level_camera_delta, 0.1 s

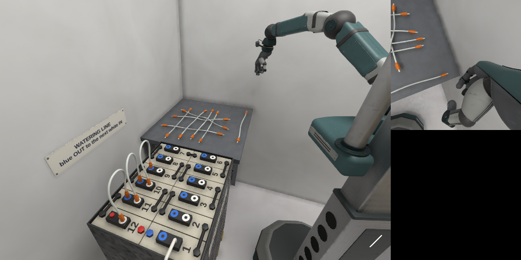R 398 332 1137, 5 87 -50, -15 50 85, 18, tips 17 23 106, 17 70 108, 6 43 74. Base. Camera 1479, 0 54 84, 100 1 0

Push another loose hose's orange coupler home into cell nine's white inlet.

R499501501500500500501t500500500i500500500m500500500 B522500527
